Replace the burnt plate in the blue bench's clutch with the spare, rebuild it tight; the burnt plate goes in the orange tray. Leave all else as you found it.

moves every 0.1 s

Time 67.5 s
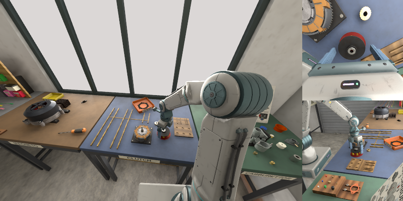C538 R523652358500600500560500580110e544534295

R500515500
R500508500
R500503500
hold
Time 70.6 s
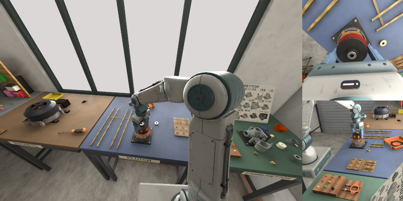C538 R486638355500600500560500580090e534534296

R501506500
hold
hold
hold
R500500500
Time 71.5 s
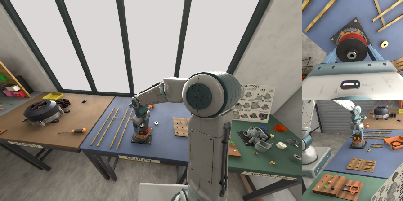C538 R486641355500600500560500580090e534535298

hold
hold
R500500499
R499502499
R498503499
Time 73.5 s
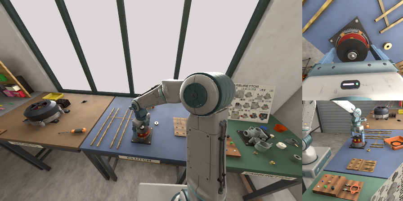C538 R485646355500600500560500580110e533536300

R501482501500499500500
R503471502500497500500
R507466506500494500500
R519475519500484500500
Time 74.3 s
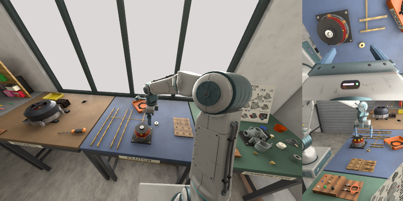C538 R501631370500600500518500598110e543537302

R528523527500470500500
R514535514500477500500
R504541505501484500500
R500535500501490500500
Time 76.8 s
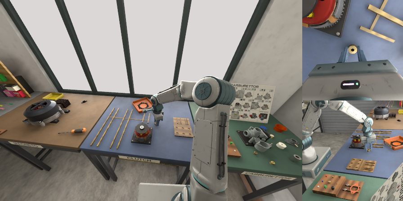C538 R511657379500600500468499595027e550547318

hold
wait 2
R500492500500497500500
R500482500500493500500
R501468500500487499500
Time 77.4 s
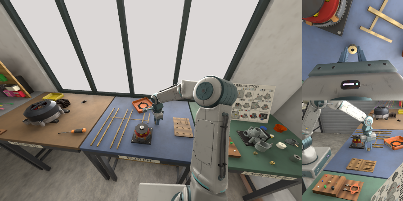C538 R511653379500600500464499593027e551546316

R500458499500481499500
R496453496499476500500
R491455491499471500500
R479467480499463500500
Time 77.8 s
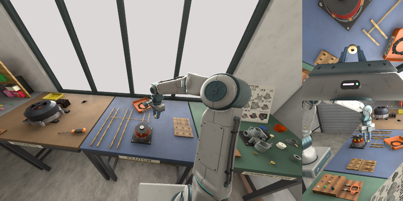C538 R510636378500600500438500579027e552541308

R468481469500456500500
R462492463500454500500
R461498462500455500500
R464502466499461500500
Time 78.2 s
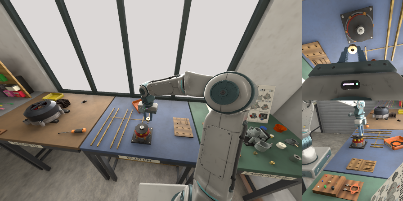C538 R493629363500600501401500517027e550538303

R471504472499469500500
R484507484500481500500e501504506
R494508494500493500500e502504506
R500507499
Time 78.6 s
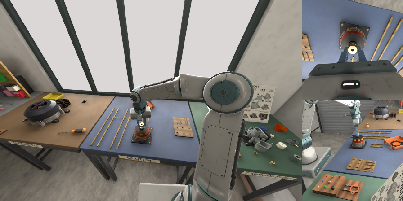C538 R485631355500600500401500486027e549539305

R500505500
hold
hold
hold
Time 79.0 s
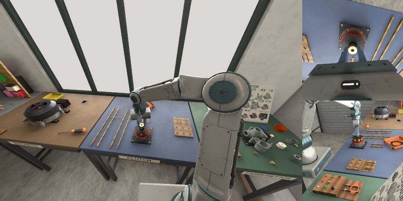C538 R485633355500600500401500486026e550539305

R500500500
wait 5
R500500501500515500500
R500500501500532500500
R500500501500544500500
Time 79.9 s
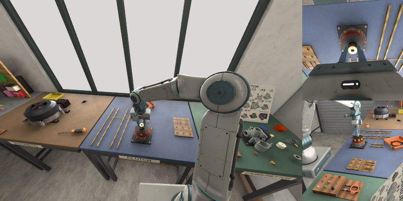C538 R485633355500600500401500517026e547538304

R500500501501551500500
R500500501501555500500
R500500501501556500500
R501500501501555500500
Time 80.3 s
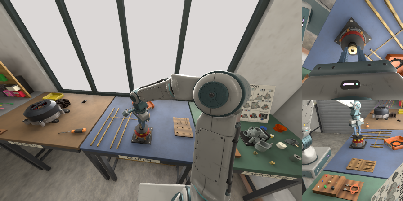C538 R485633355500600499445501584026e541535299

R501500500501555500500
R501500500501555500500
R501500500501555500500
R501500500501555500500
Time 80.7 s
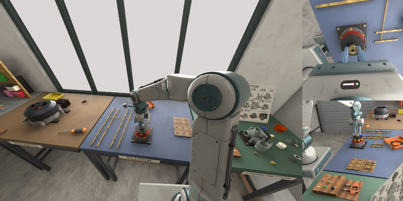C538 R485633355500600499525501597026e536534295

R501500500501555500500
R501500500501555499500
R501500500501555499500
R501500500501555499500
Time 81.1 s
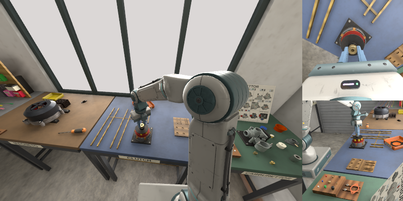C538 R485633355499600499588501547026e533533293

R501500500501555499500
R501500500501555499500
R501500500501555499500
R501500500501555499500
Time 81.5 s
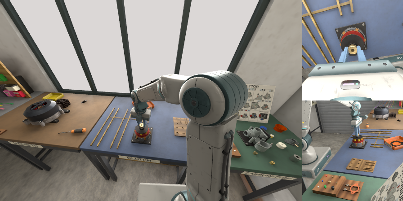C538 R485633355499600500594501466026e530532291

R501500500500555499500
R500500500500555499500
R500500500500555499500
R500500500500554499500
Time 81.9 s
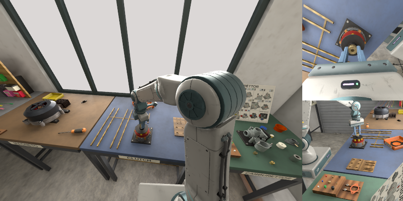C538 R485633355500600500539501408026e528532289

R500500500500554499500
R500499500500555499500
R500499500500554499500
R500498500500548500500
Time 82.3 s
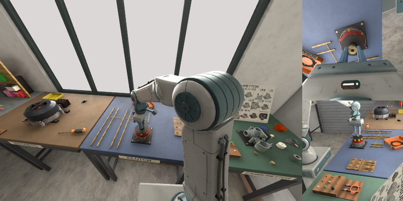C538 R485633355500600501461501408026e526532288

R500498500500538500500
R500497500500522500500
hold
hold
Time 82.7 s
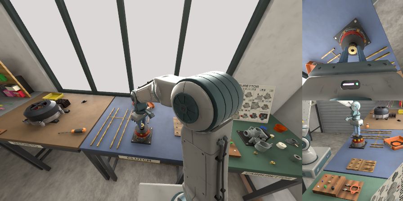C538 R485633355500600500437501422026e525532287

hold
R500498500500485500512
R500499500500468500500
R500499500499456500500
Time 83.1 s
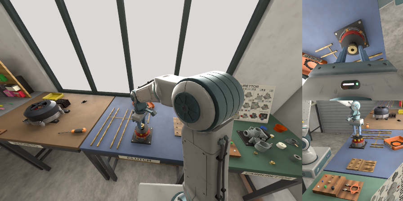C538 R485633355500600501464501407038e525532287

R501501500499449500500e507501506
R501501500500445500500
R501500500500445500500
R499500500500445500500
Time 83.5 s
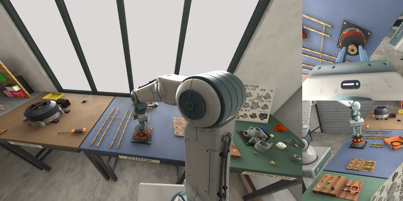C538 R485633355500600500544500410038e528532289

R500501500500445500500
R501500500500445500500
R500500500500445500500
R500500500500445499500
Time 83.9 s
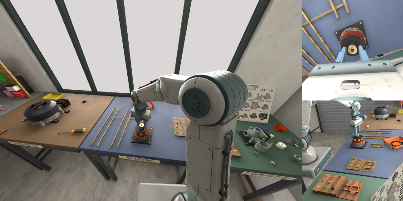C538 R485633355500600500596500472038e530532290

R500500500500445499500
R500500500499445500500
R500500500499445500500
R500500500500445500500e509502506
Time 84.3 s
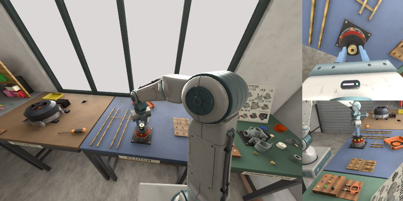C538 R485633355500600500585500552038e532533292

R500500499500445500500
R501500500500445500500
R500500500500445500500
R500500500500446500500
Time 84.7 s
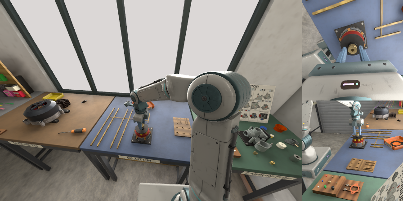C538 R485633355500600500529500596038e536533294

R500500500500445500500
R500500500500445499500
R500500500500445499500e512504510
R500500500499445500500
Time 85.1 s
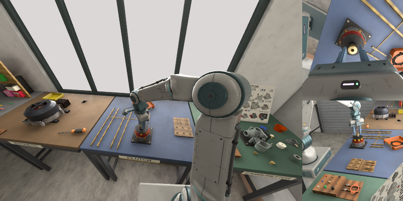C538 R485633355500600500441500581038e540535297

R501500500499445500500
R500500500500445500500
R499500500500447500500
R500500500500453500500
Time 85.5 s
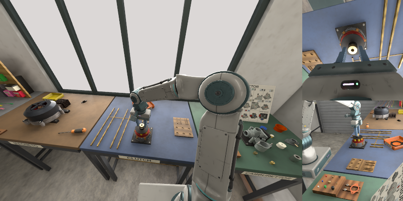C538 R485633355500600500401500513038e546537302

R500500500500462500500
R500500500500478500500
R500500500
hold
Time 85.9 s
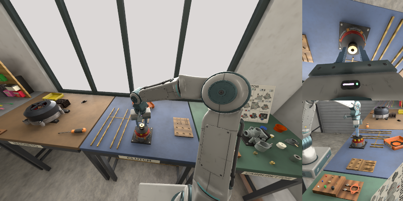C538 R485633355500600500401500486038e549539305

hold
R500500500500516500483
R500500500500532500500
R500500500500544500500
